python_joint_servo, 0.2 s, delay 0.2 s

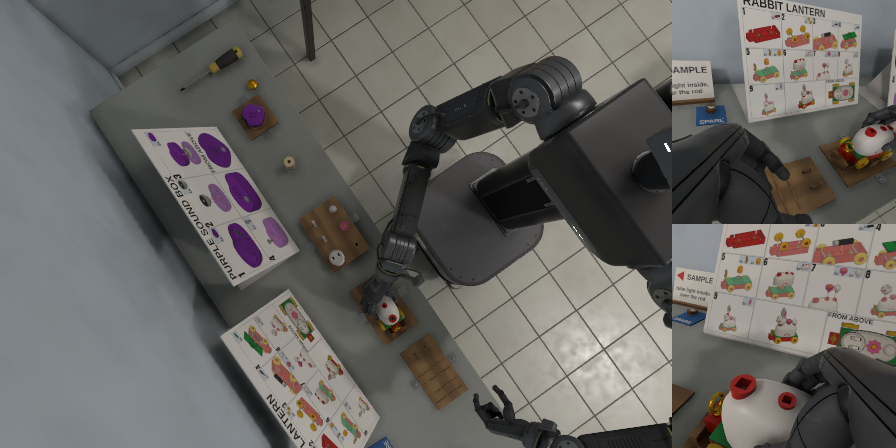R joints 17 20 -41 95 22 -46 55, 511 -4 833, 1 58 -81, 100 -2 1, 47, tips 14 10 104, 18 69 105, 3 70 105, -11 69 102, -23 64 92. L joints 9 74 -31 101 117 -41 6, 435 286 927, -24 -72 -65, -97 14 20, 21, tips 13 -16 105, 13 -63 106, 5 -36 62, -9 -34 55, -18 -33 50. Torso joints 782. Base. Camera 559 -168 2058, -5 -7 -100, -82 57 1
right.servo_j([0.300, 0.341, -0.711, 1.664, 0.383, -0.799, 0.956])
right.gripper.move(0.047)
right.move_thumb(0.014, 0.010, 0.104)
right.move_index(0.018, 0.069, 0.105)
right.move_middle(0.003, 0.070, 0.105)
right.move_ring(-0.011, 0.069, 0.102)
right.move_little(-0.023, 0.064, 0.092)
left.servo_j([0.164, 1.287, -0.537, 1.764, 2.033, -0.722, 0.097])
left.gripper.move(0.021)
left.move_thumb(0.013, -0.016, 0.105)
left.move_index(0.013, -0.063, 0.106)
left.move_middle(0.005, -0.036, 0.062)
left.move_ring(-0.009, -0.034, 0.055)
left.move_little(-0.018, -0.033, 0.050)
torso.move(0.782)
base.move(0.000, 0.000, 0.000)

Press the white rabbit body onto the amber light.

right.servo_j([0.299, 0.341, -0.711, 1.663, 0.384, -0.799, 0.956])
right.gripper.move(0.053)
right.move_thumb(0.014, 0.007, 0.104)
right.move_index(0.018, 0.073, 0.106)
right.move_middle(0.003, 0.073, 0.105)
right.move_ring(-0.011, 0.072, 0.102)
right.move_little(-0.024, 0.067, 0.092)
left.servo_j([0.164, 1.286, -0.537, 1.763, 2.034, -0.722, 0.096])
left.move_thumb(0.013, -0.015, 0.105)
left.move_index(0.013, -0.062, 0.105)
left.move_little(-0.017, -0.033, 0.050)
